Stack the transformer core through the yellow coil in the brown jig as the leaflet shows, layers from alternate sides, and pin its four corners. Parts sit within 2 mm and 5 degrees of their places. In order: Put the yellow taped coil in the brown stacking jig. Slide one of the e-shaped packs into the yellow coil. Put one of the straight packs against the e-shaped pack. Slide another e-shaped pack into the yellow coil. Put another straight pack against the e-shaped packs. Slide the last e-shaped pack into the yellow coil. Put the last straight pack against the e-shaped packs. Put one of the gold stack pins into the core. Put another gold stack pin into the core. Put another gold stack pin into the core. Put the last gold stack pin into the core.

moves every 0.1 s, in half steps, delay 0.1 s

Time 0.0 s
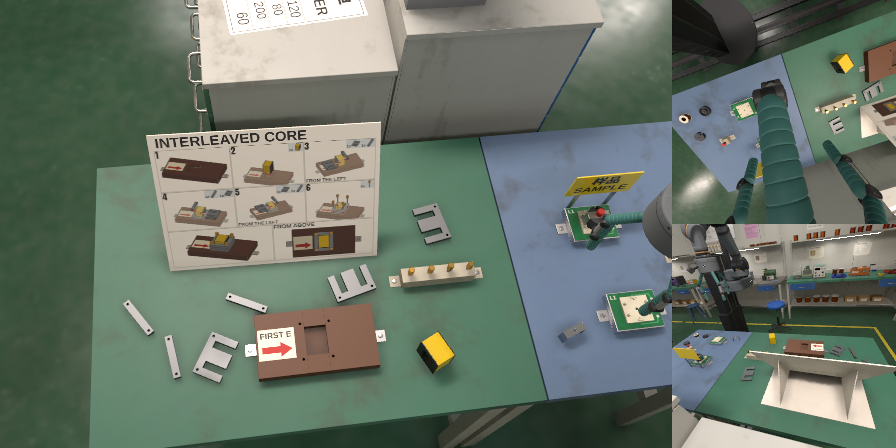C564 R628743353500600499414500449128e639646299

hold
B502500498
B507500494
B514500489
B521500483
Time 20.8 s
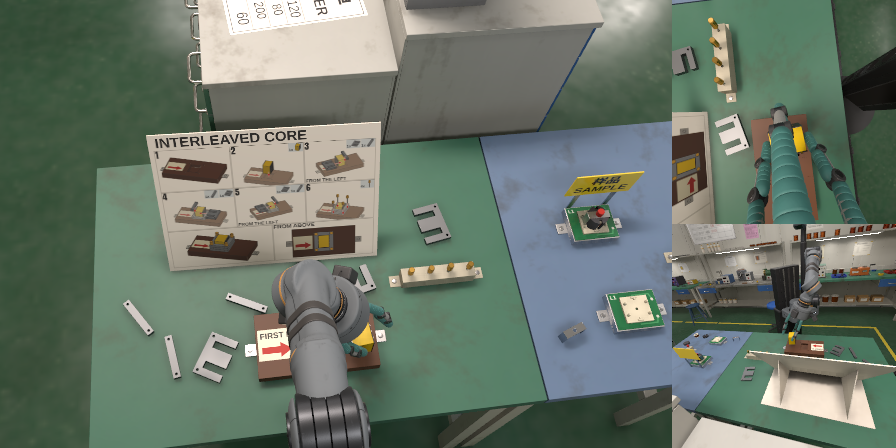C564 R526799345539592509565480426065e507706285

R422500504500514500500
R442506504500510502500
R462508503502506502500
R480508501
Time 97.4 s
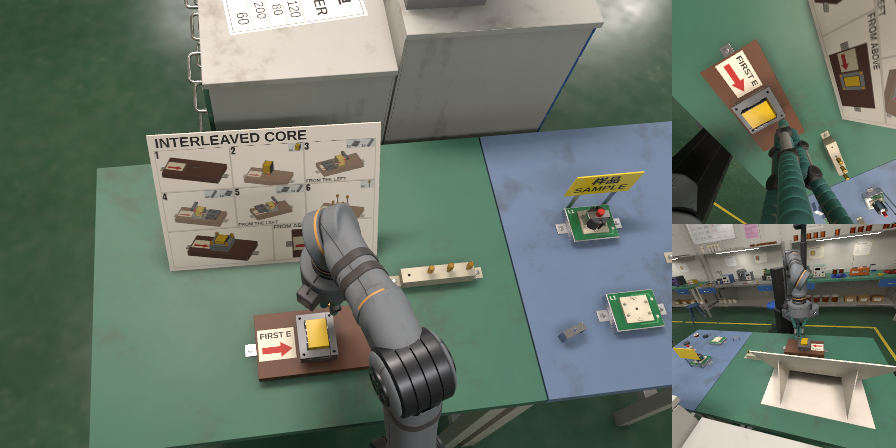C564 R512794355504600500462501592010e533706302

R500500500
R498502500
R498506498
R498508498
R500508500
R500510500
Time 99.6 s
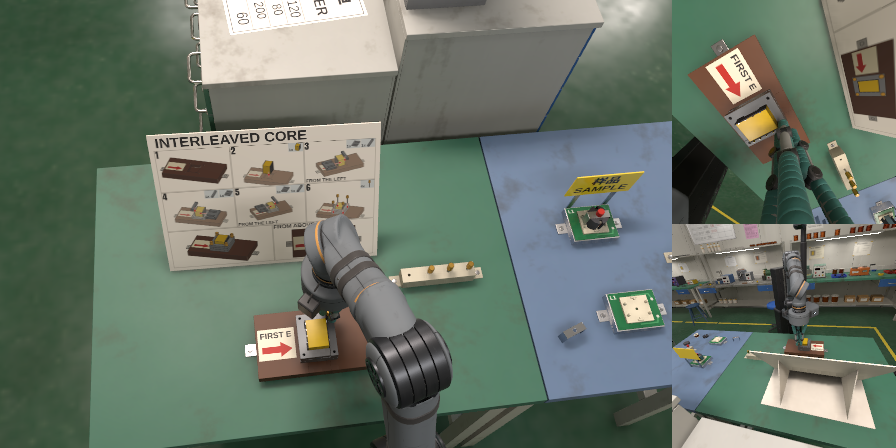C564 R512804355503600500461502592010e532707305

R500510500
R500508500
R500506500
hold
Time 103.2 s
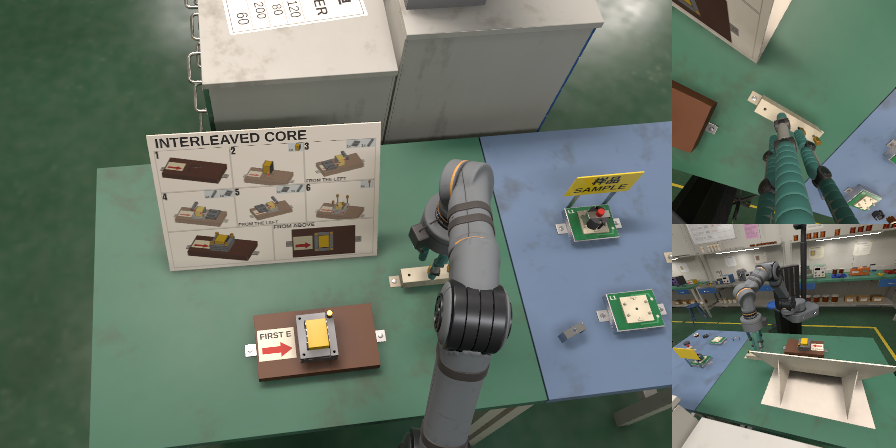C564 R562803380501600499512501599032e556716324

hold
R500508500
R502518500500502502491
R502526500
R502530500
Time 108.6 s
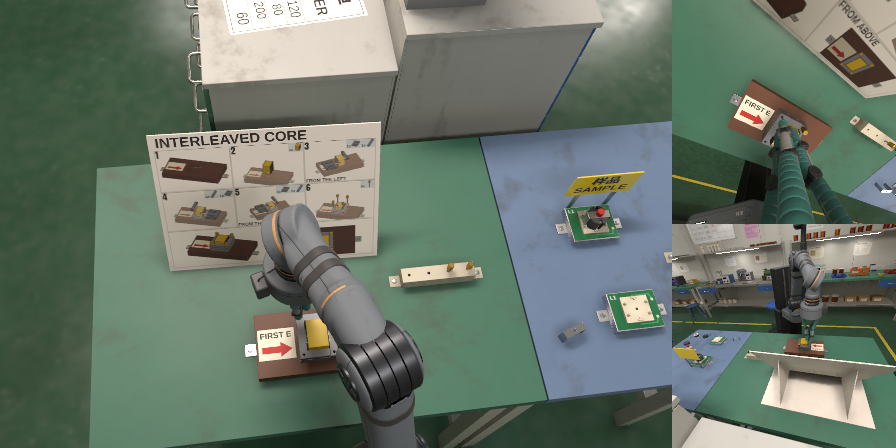C564 R498795353504600498513501599010e523707304

R500510500
R502510500502500502500
R502510500502500504500
R502510500
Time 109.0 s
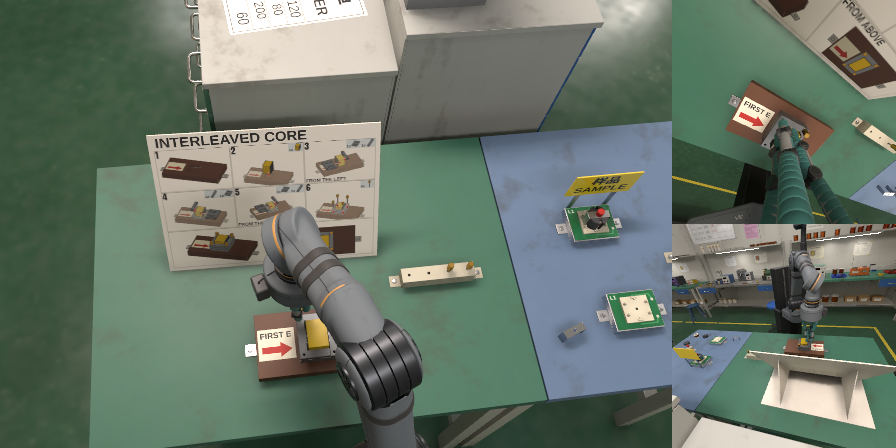C564 R497798353504600499513501599010e523707305

R502510500500500502500
R502510498500500502500
R502510498
R502510500502500502500
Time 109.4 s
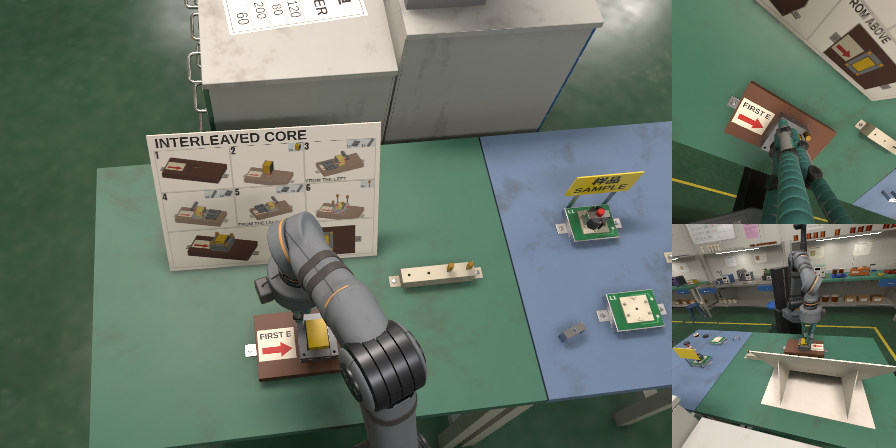C564 R498800353502600499513501599010e524707304

R500512500
R500510500
R500512500
R500512500
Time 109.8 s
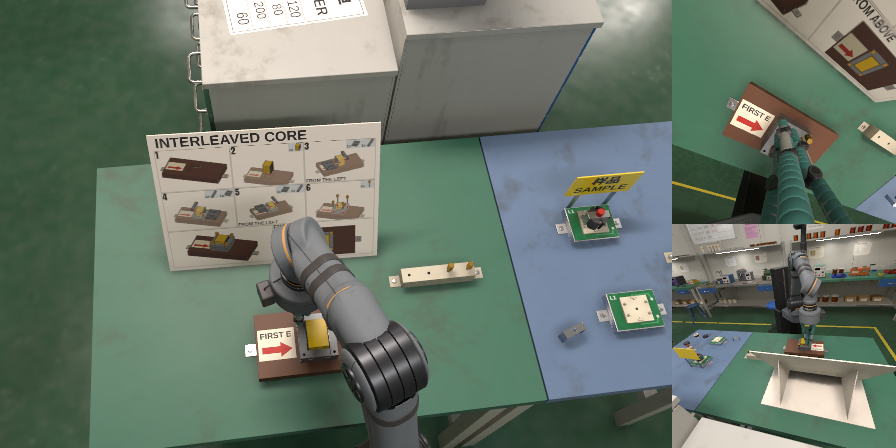C564 R498802353501600500513500599010e525707304

R500512500
R500510500
R500510500
R500510500
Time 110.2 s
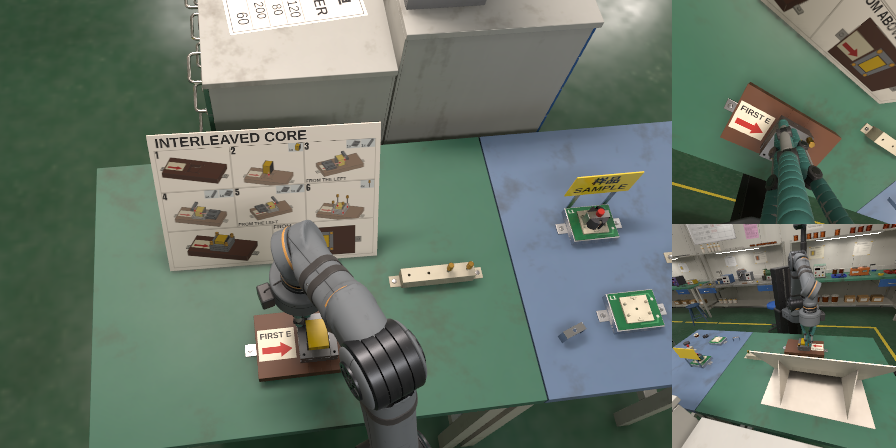C564 R498805353501600500513500599010e524707305

R500506500
R500502500
hold
hold
R500500500500500500513
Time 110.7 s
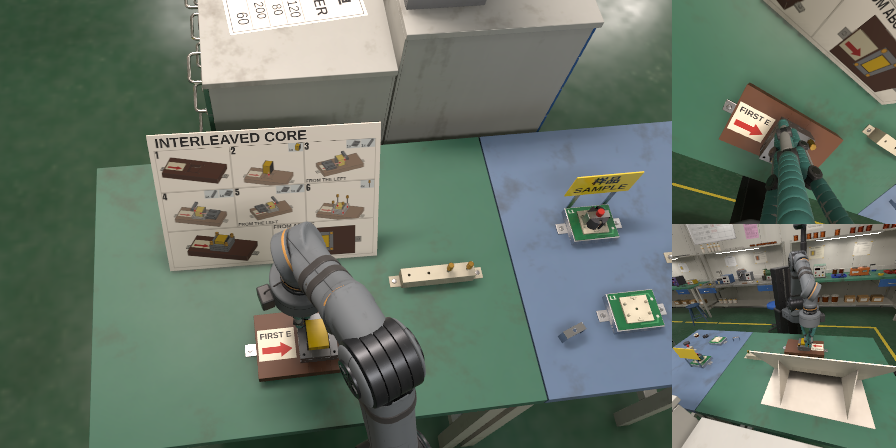C564 R498806353501600500513500599010e524708305

hold
hold
hold
hold
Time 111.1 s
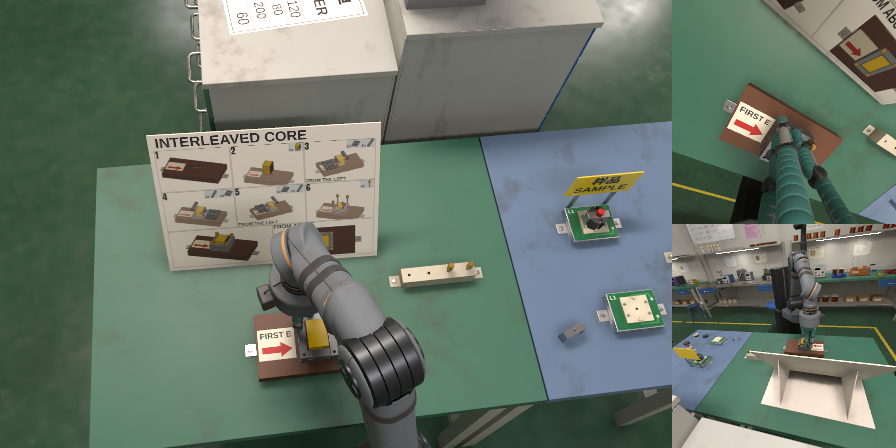C564 R498806353501600500513500599023e524708305

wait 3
R500492500
R502482502
R510468503498502500500
R523462508498504500509
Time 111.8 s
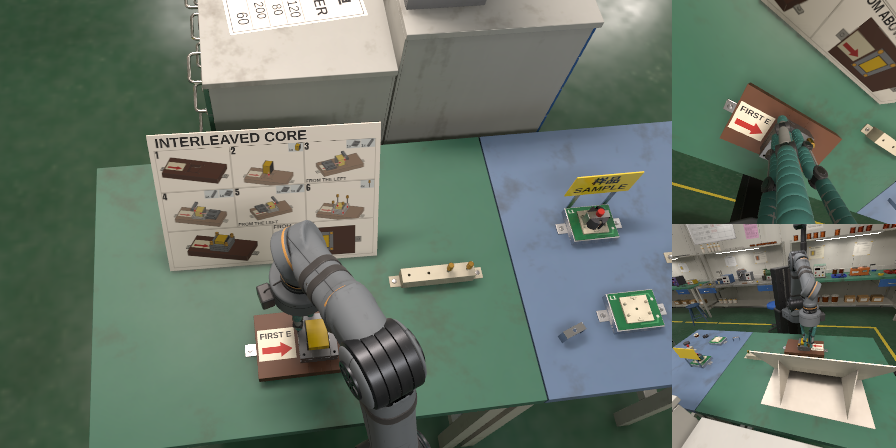C564 R498804353501600500513500599023e524707305

R545466519500508500500
R566478527500514500500
R581490532500518500500
R589498536500518500500
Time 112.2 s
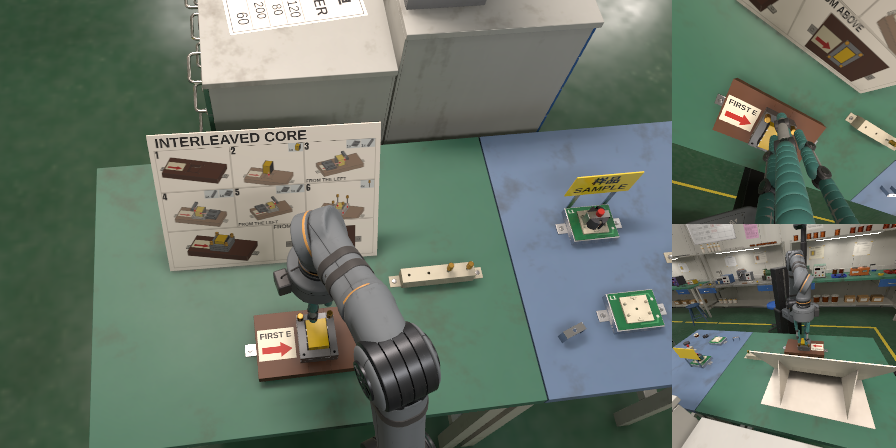C564 R507797357501600500519500598032e529707304

R593502537500518500500
R593504539500518500500
R593502539500520500500
R595502537500520498500
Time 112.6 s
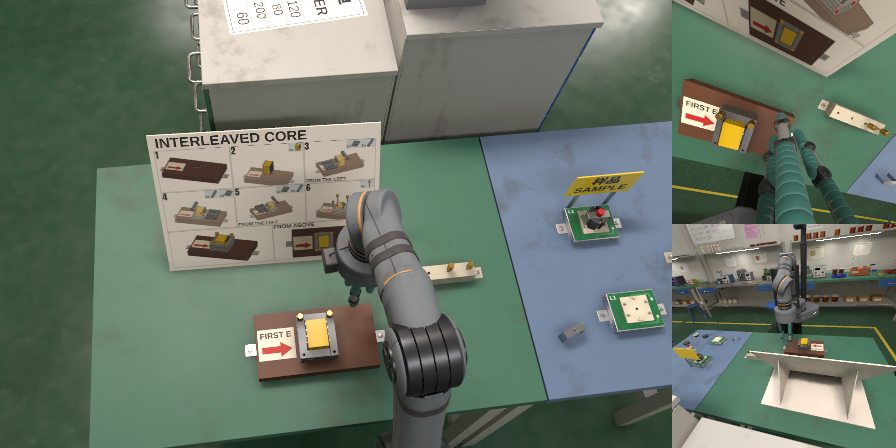C564 R527797364500600499532501595032e538708309

R595502537500520498500
R593502537500518500500
R593502537500518500500
R593502537502518500500
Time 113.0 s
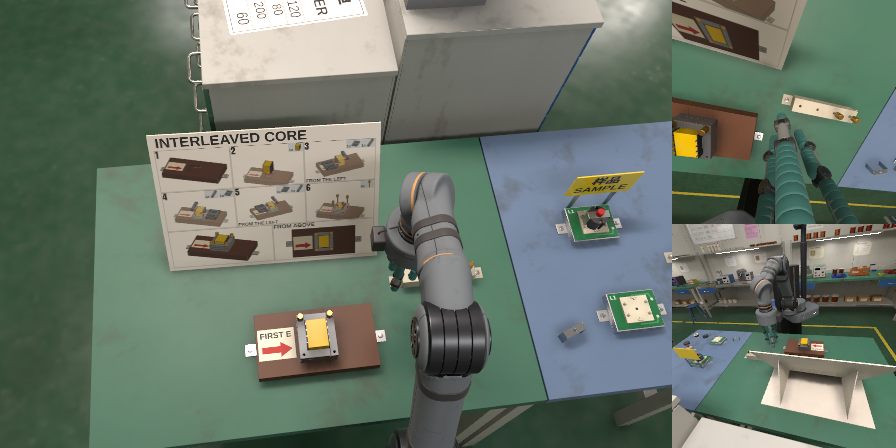C564 R547798372500600498546501589032e548710315

R587504536502518498500
R579508532502518498500
R560516526500512500500
R539520517500508500500
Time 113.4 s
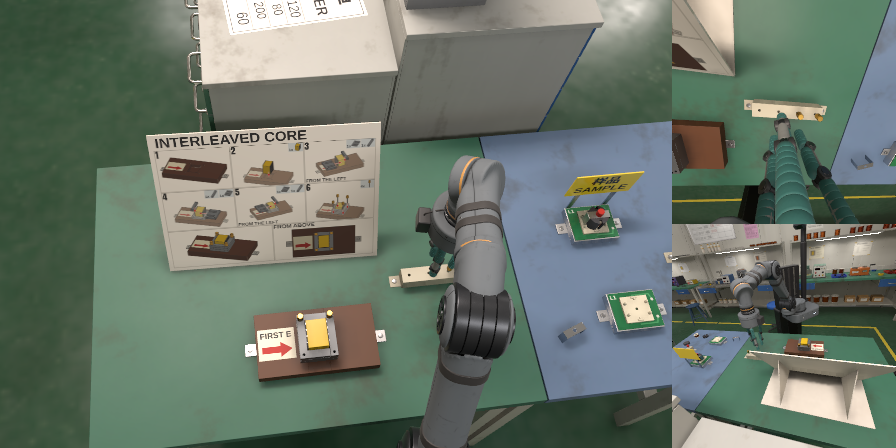C564 R566799380500600499557501582032e557715323

R519518509
R506512504
R502506500
R500502500
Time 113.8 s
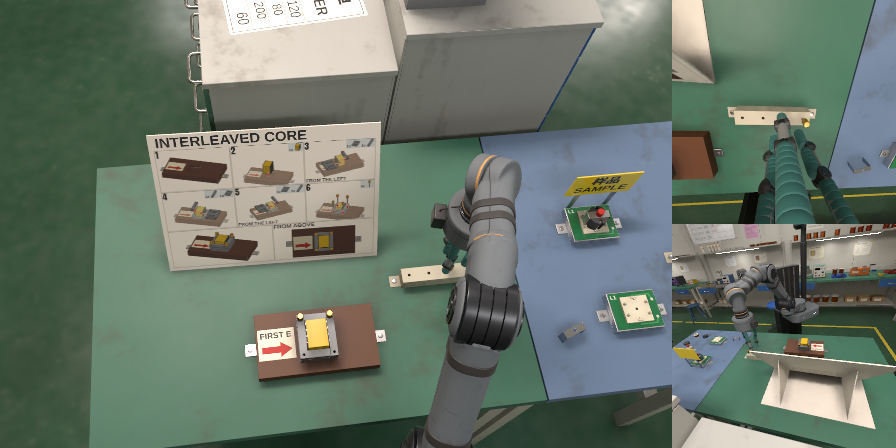C564 R571803382500600498560502580032e561718326

hold
hold
hold
R500508500502500500500
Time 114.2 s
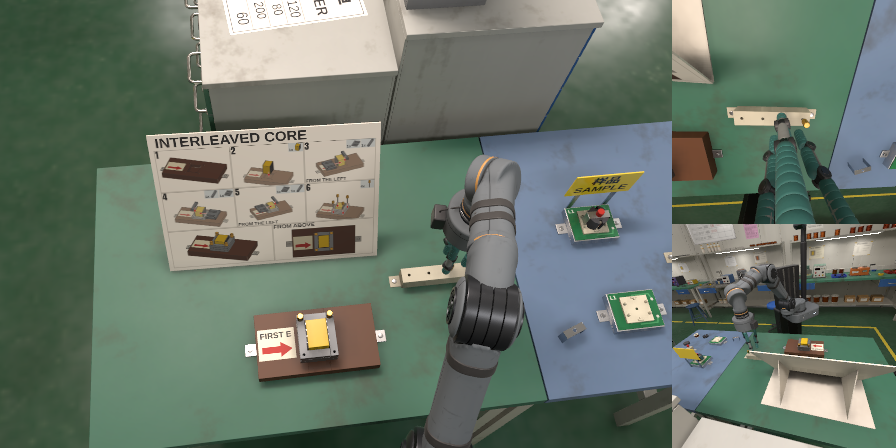C564 R572803382500600499560501580032e560718326

R502518500502502500491
R502528500
R502532502
R500526500
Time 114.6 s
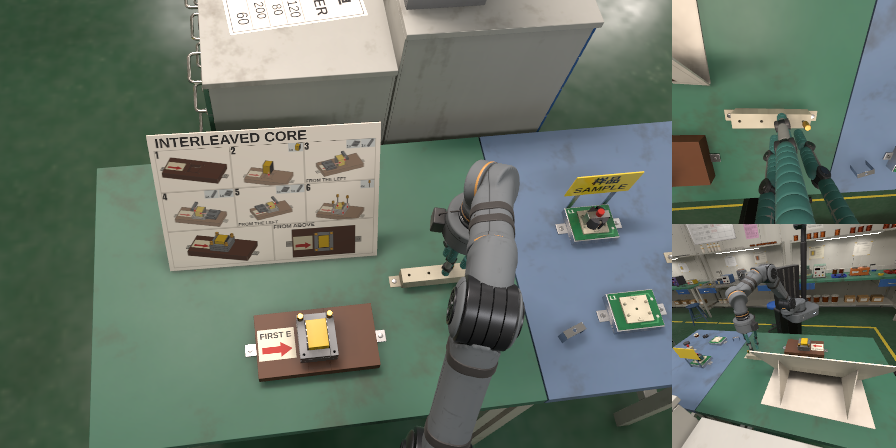C564 R572806382500600499561501579028e561718326

R500514500
R500506500
hold
hold
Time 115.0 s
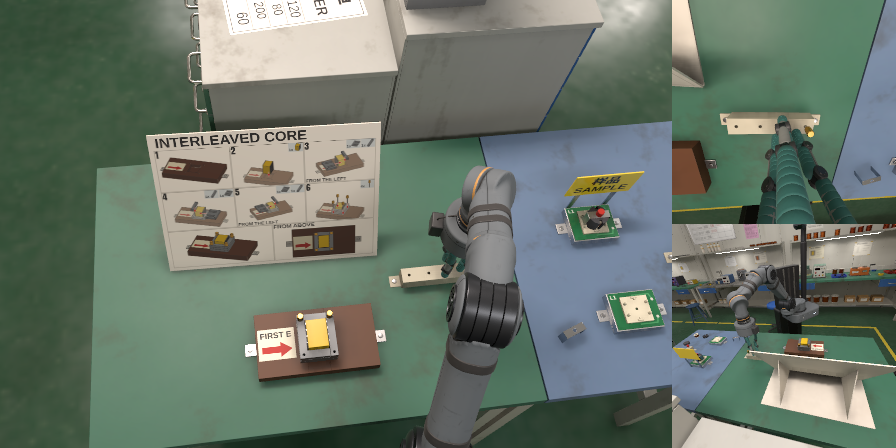C564 R572810382500600499561501579023e561719327

R500500500500500500477
hold
hold
hold
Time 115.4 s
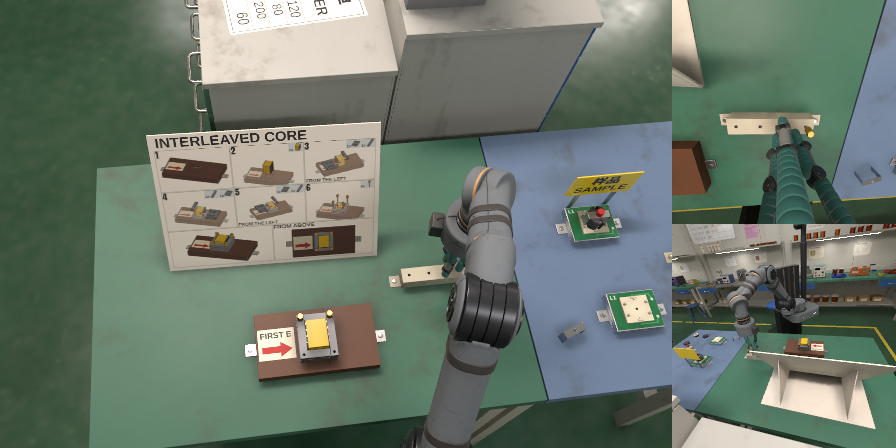C564 R572810382500600499561501579016e561719327

hold
hold
hold
hold
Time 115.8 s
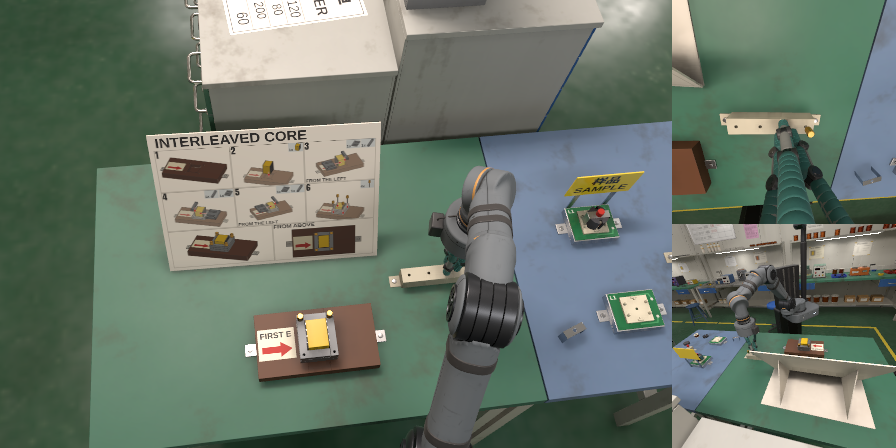C564 R572810382500600499561501579010e561719327

R500492500
R500482500
R500466500
R498454498
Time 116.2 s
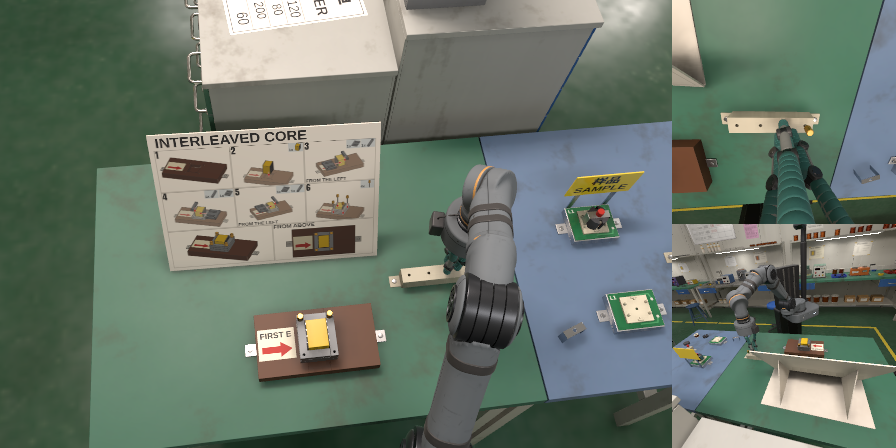C564 R572809382500600499561501579010e561718326

R489446493
R479446485500500500500
R458454473
R439468460
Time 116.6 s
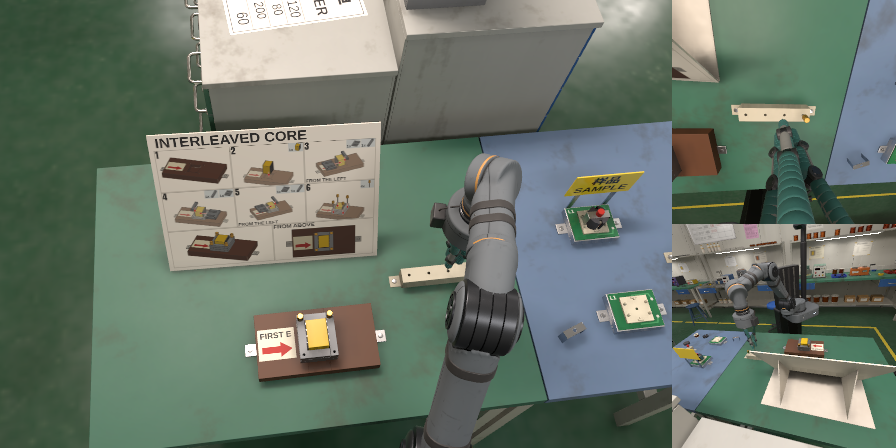C564 R570798380500600500561500579010e559715323

R424480449500500498500
R418488446
R416490444
R416490444498500500500e466482448
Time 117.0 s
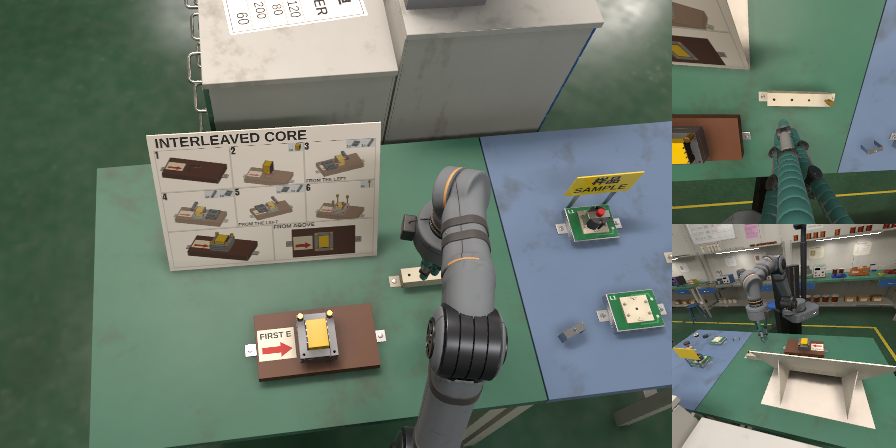C564 R555792371501600501561498579010e550709311

R416490444
R416490444498500500500
R414490444
R414490444500500498500
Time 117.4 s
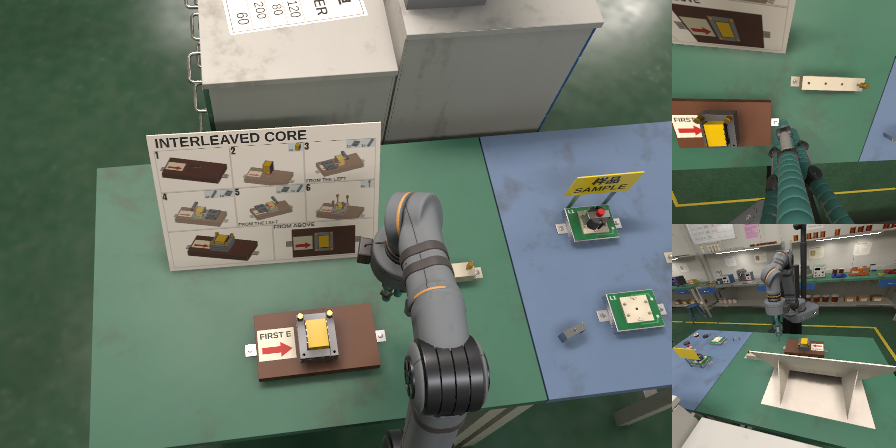C564 R536790359501600501561498579010e542705300

R416490444
R416490444
R416490444
R420494446
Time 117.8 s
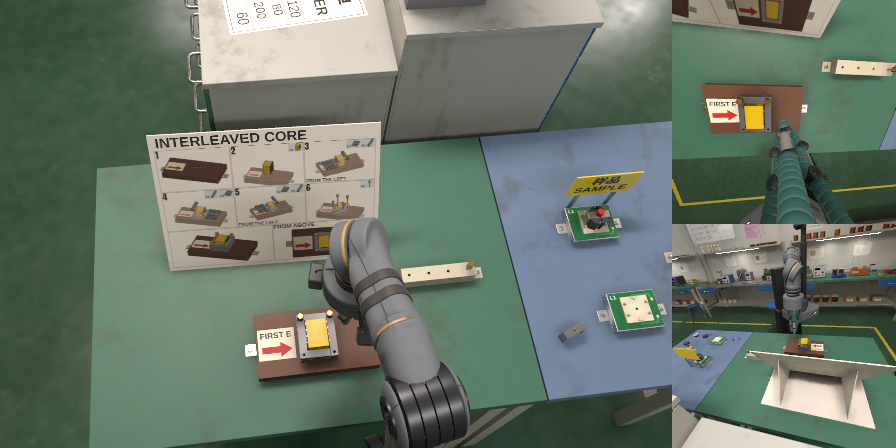C564 R518788347503600502561497579010e535704290

R430504453
R443514464
R464524479500500500500
R483530489
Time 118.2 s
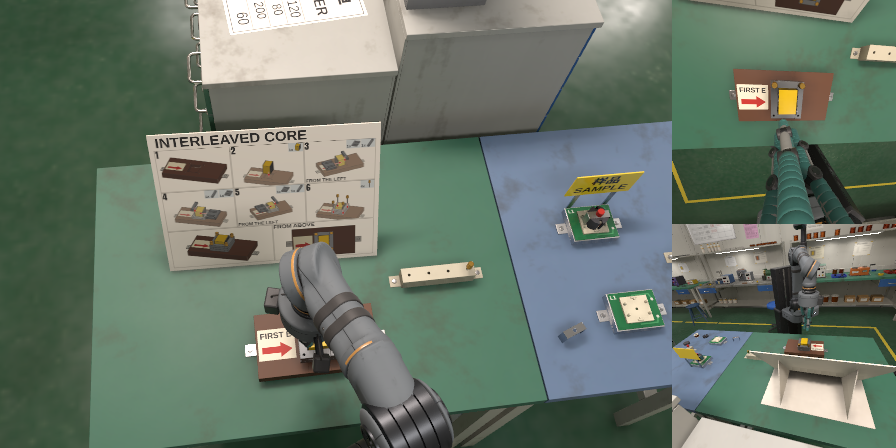C564 R502788337503600502561497579010e529703285

R494524494
R498514498
R500506500
hold
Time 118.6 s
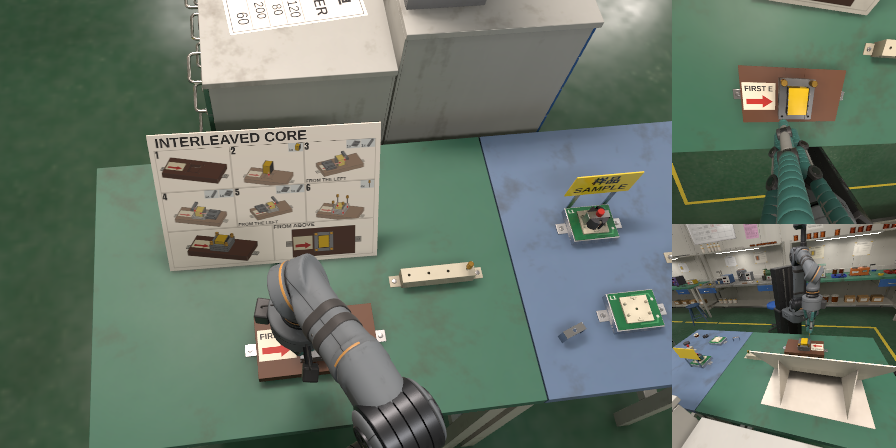C564 R500793336503600502561497579010e528703286

hold
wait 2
R500502500
R500504500
R500508500
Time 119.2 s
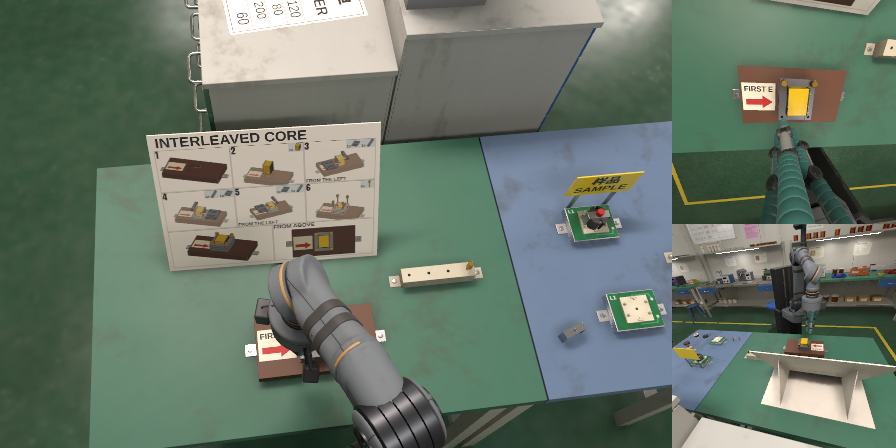C564 R500794336503600502561497579010e528703286

R500510500
R500510500
R500510500
R500510500
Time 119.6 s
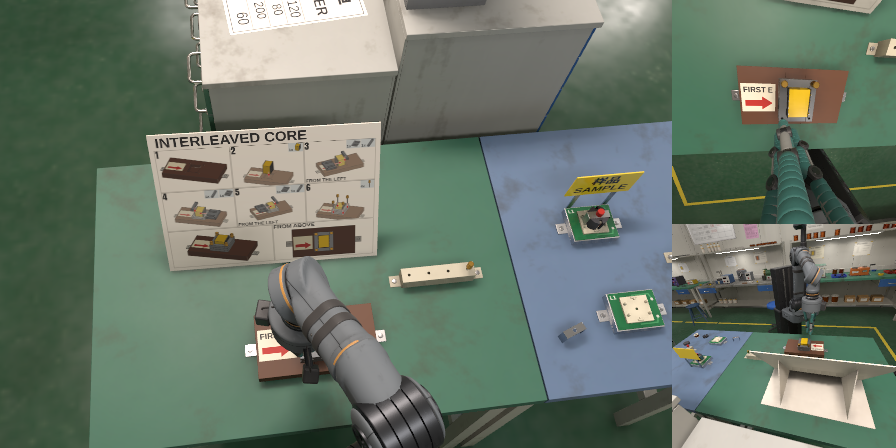C564 R500796336503600502561497579010e527703286

R500510500
R502510500498500500500
R502510500498500502500
R502510500
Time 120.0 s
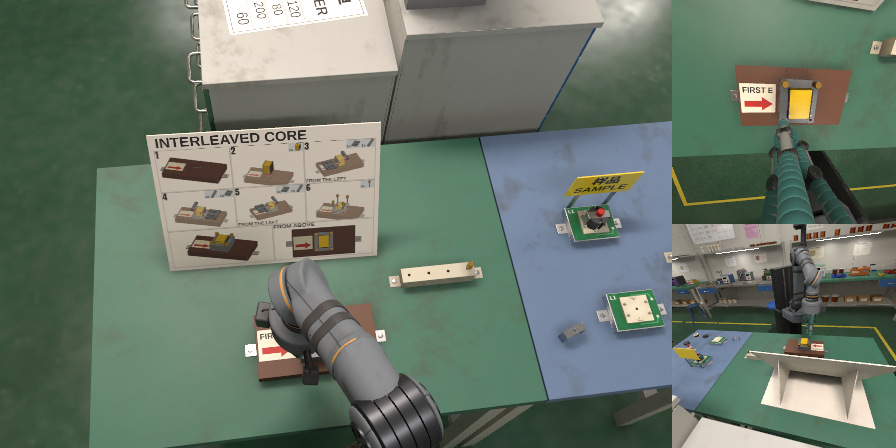C564 R500798336503600501561497579010e527704287

R502510500
R502512500
R500512500498498502500
R500512500
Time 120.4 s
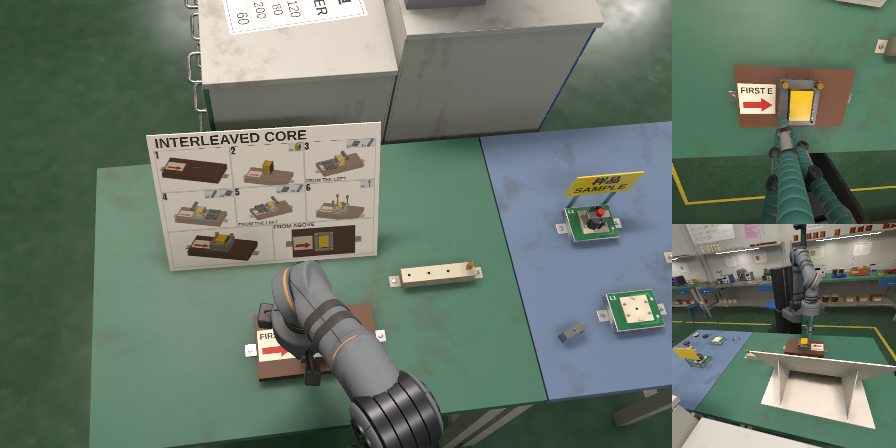C564 R500800335502600501561498579010e527704288

R500512500500500500500
R500510500
R500510500
R500512500
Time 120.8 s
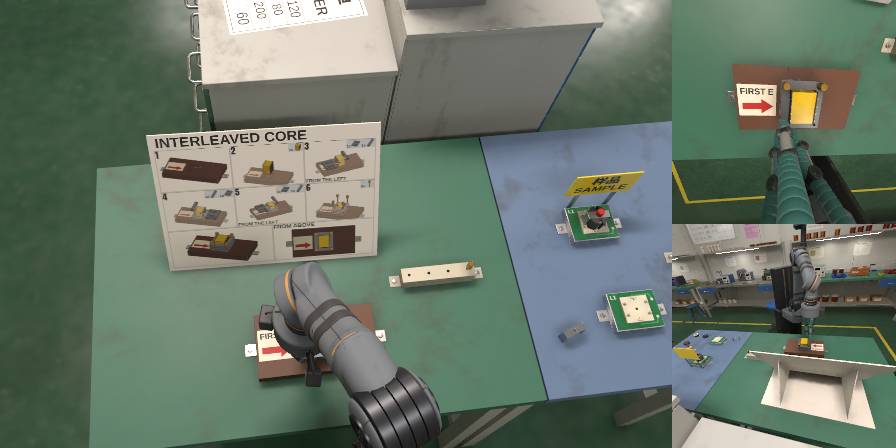C564 R500803335501600500561499580010e527704289

R500512500
R500510500
R500510500
hold
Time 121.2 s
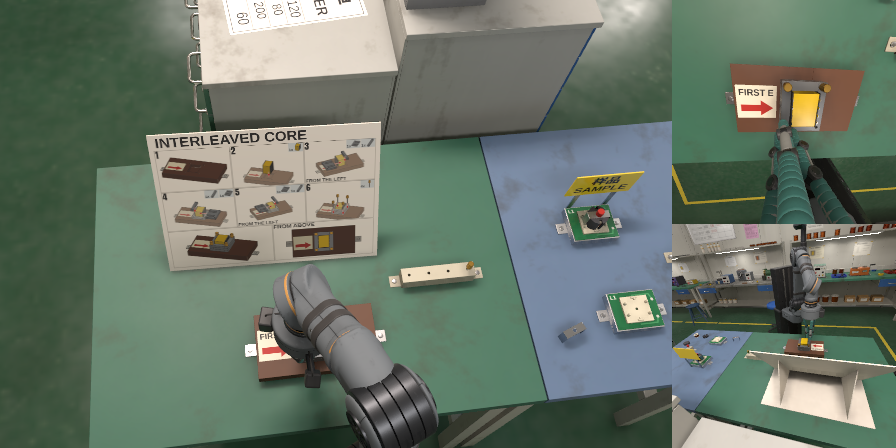C564 R500805335502600500561499579010e526704290

hold
hold
R500500500500500500513
hold
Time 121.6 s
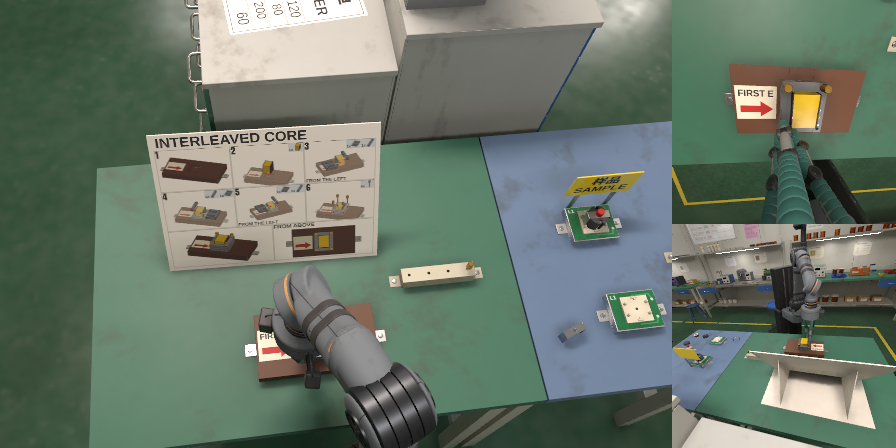C564 R500806336502600500561499580010e526704290

hold
hold
hold
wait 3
R500492500
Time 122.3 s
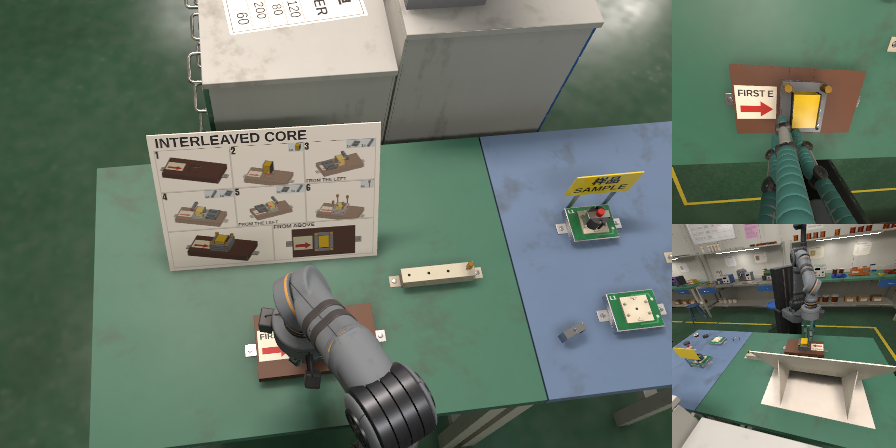C564 R500806336502600500561499580023e525704290

R502482500
R510468505500502500500
R523460512500504500509
R544466525500508500500
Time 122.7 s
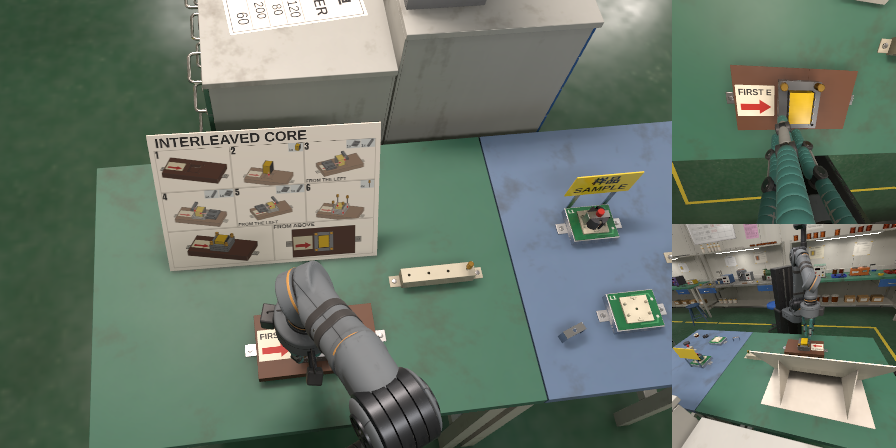C564 R502801336502600501561499579023e527704289

R563478538498512500500
R580490548498514500500
R588498554500516500500
R590502554500518500500
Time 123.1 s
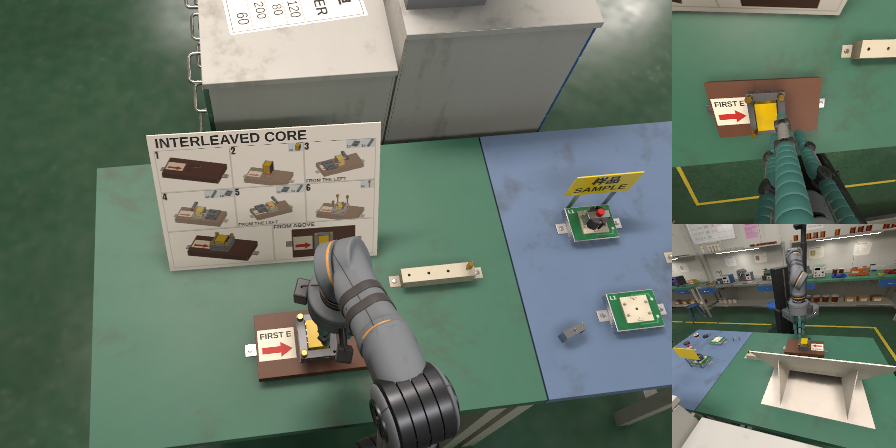C564 R516797345501600500568500573032e533704291

R590502554500518500500
R590502556500516500500
R590502554502516498500
R590500554502518498500
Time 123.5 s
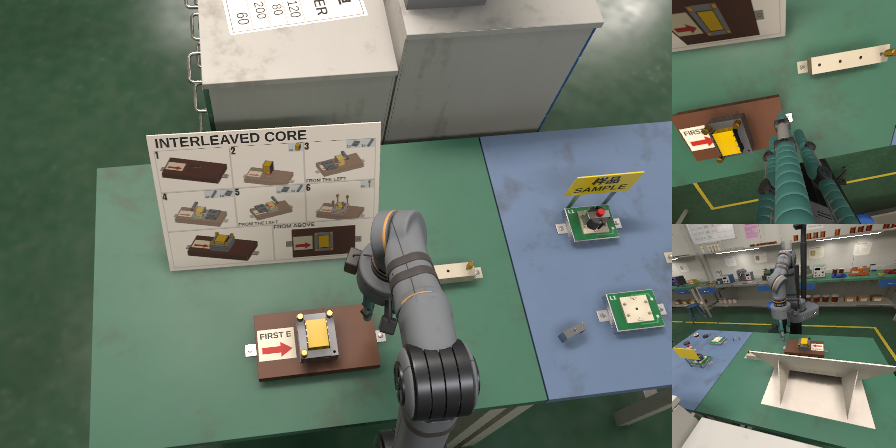C564 R536797356500600499577501564032e540705300

R590500554502518500500
R590502554502516500500
R590502556502516500500
R590502554502516498500
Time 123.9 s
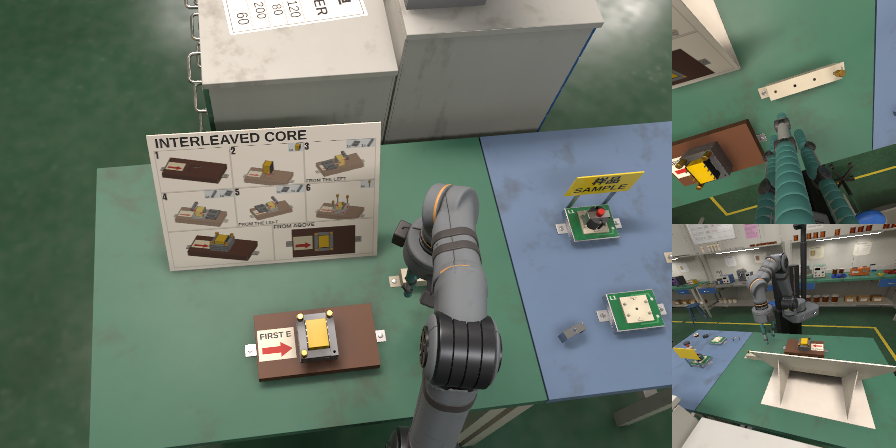C564 R555798368500600499584501553032e549708310

R590502554500516498500
R584504550500516500500
R576510547502516500500
R557516536502512500500
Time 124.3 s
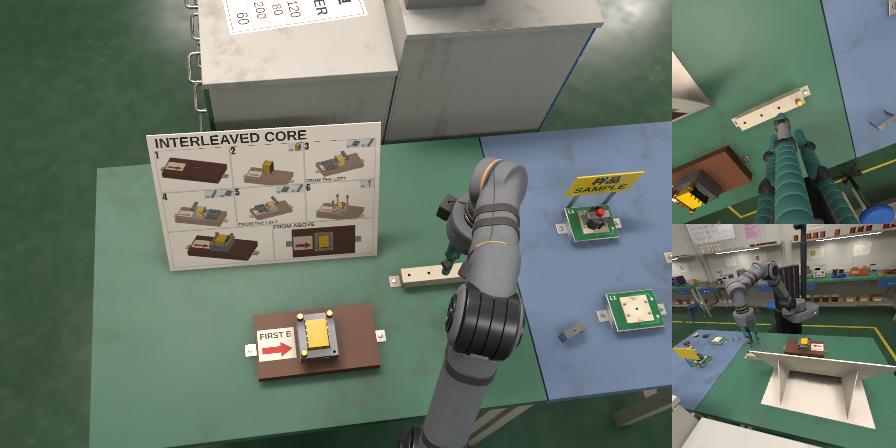C564 R574799378500600498590501543032e559715322

R538520523
R519520513504502498500
R506514506504502498500
hold
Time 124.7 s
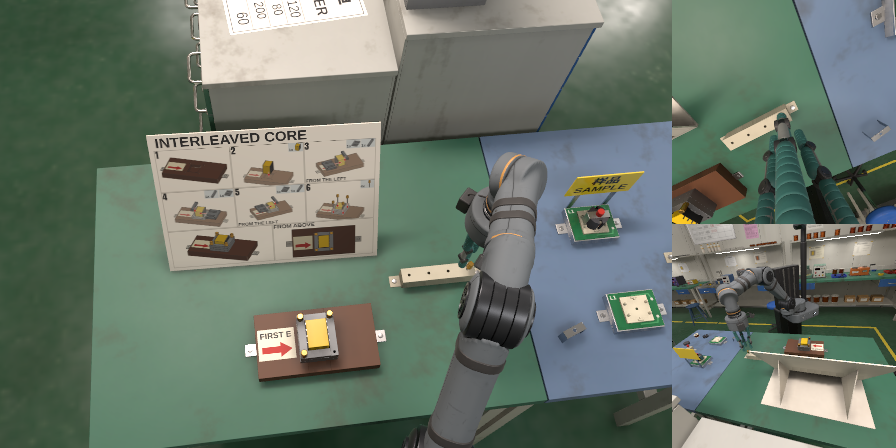C564 R582803383500600499592501539032e565720327

R500502500500500500500
R500500500
hold
hold
hold
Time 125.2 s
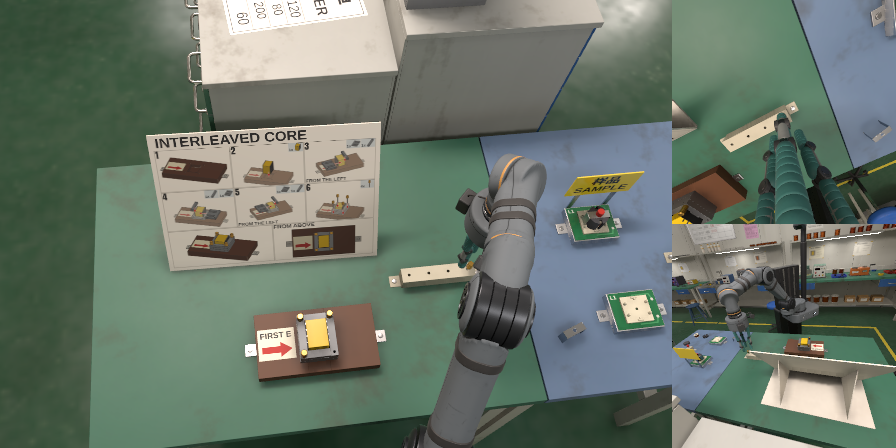C564 R582803383500600499592500538032e565720327

R500508500
R502518502500500500491
R502526502
R500530502500500502500
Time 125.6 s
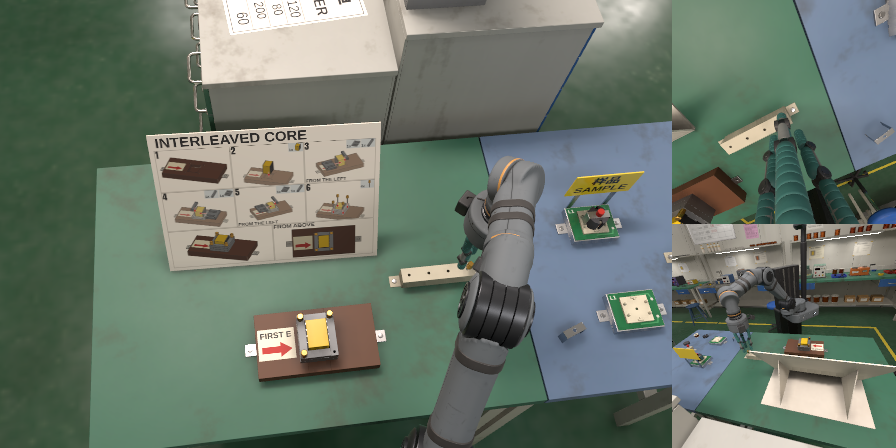C564 R582806383500600499592500538030e565720328

R500524500
R500514500
R500506500
hold
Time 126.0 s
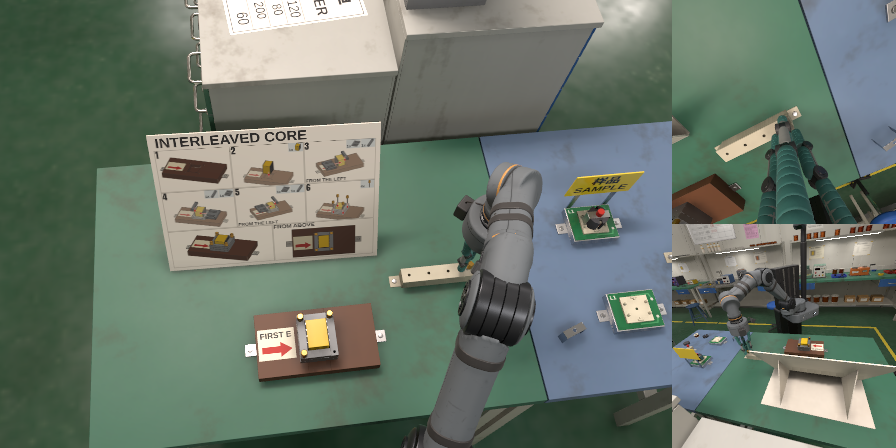C564 R582810383499600499592501538023e566721329

hold
R500500500500500500477
hold
hold
hold
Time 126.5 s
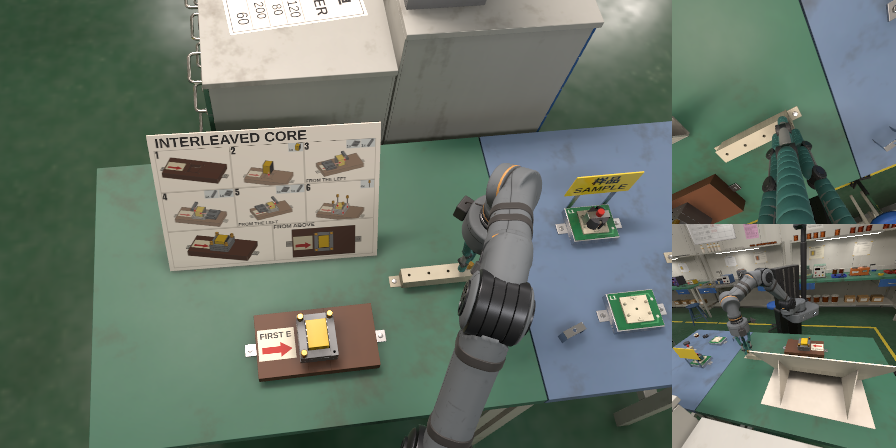C564 R582810383499600499592501538017e566721329

hold
hold
hold
hold
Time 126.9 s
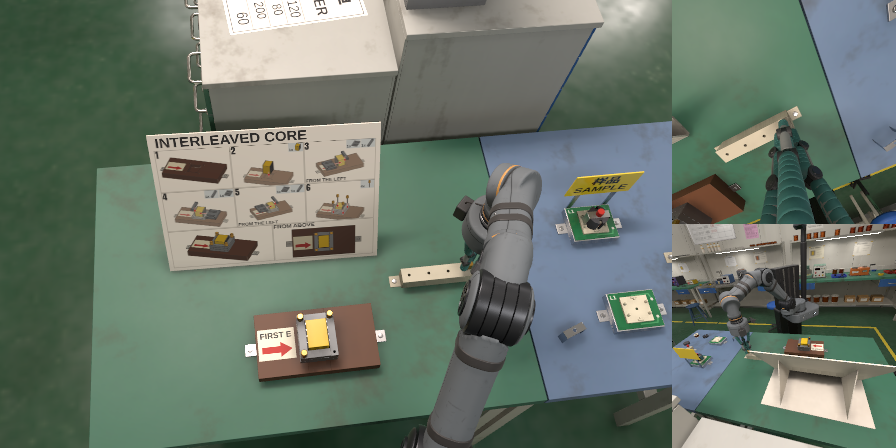C564 R582810383499600499592501538010e566721329

hold
hold
R500492500
R500482500
R500466498
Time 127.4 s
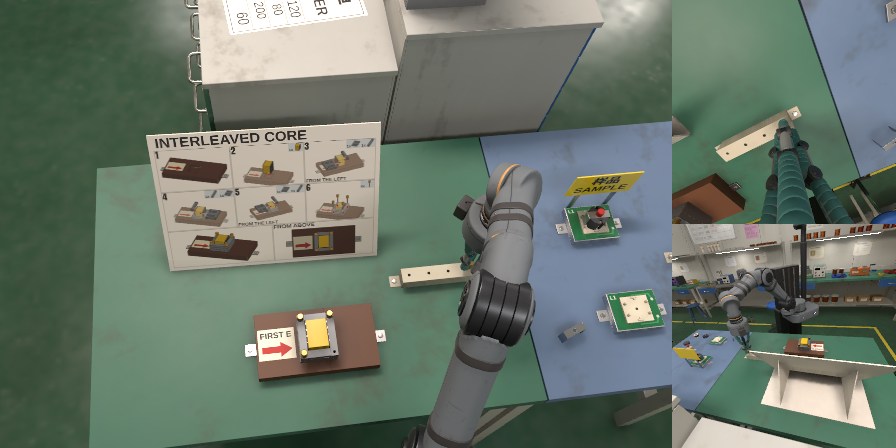C564 R582809383499600499592501538010e566721329

R498454498
R489446493
R477446484
R458458469500500498500
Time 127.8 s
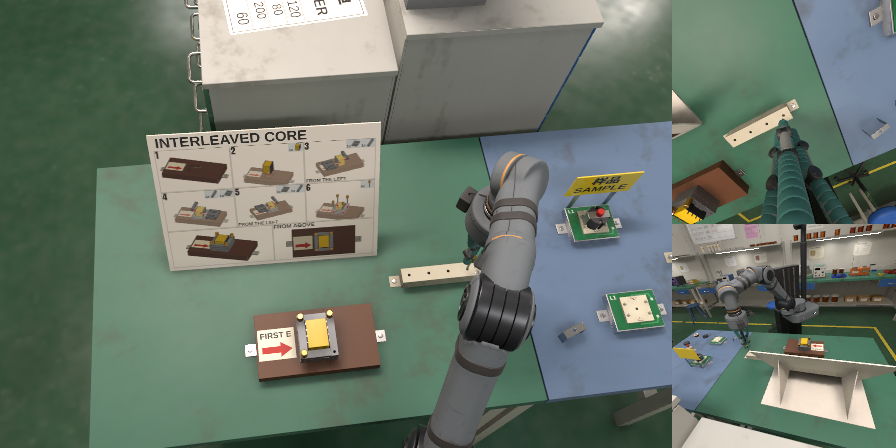C564 R580799382499600499592501538010e565719326

R437474456
R422486448
R418492444
R418494442498500500500
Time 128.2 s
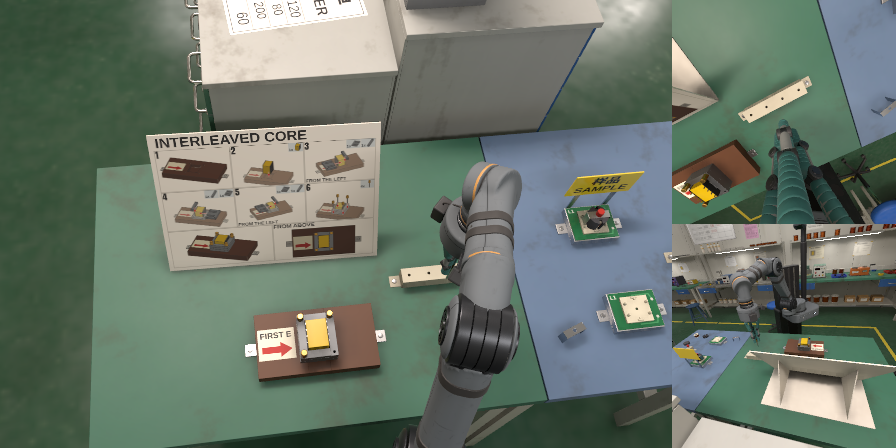C564 R566794373501600500592499538010e556712316

R415494440e460476443
R413494440498500498500e464480444
R415494440e462484447
R415494440
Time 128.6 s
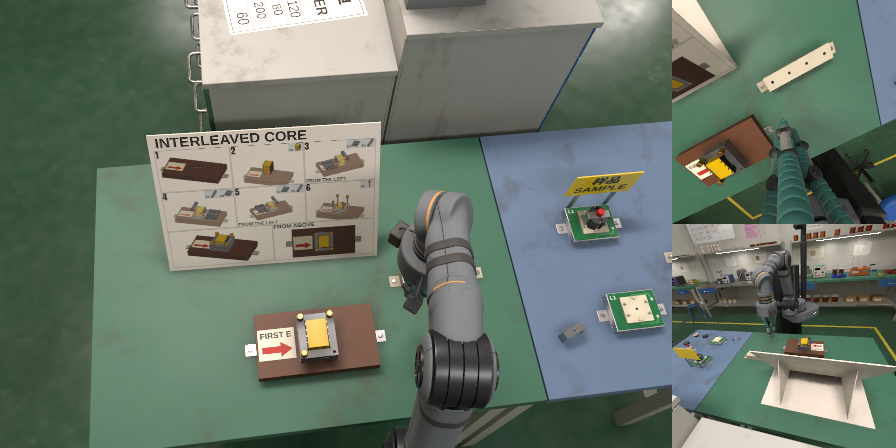C564 R548792360502600500592498538010e546706303

R413494440
R416494442
R416496442498500500500
R420498444
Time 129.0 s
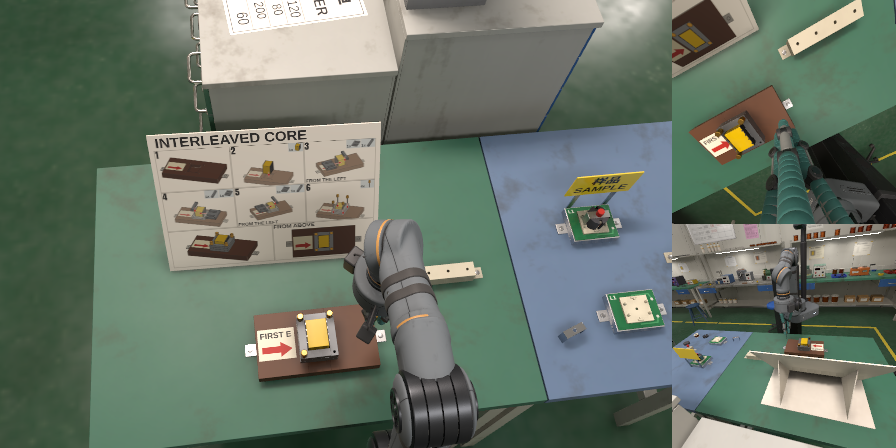C564 R529791347502600500592498538010e538704292

R428502451498500498500
R447510464
R466516476
R483514487
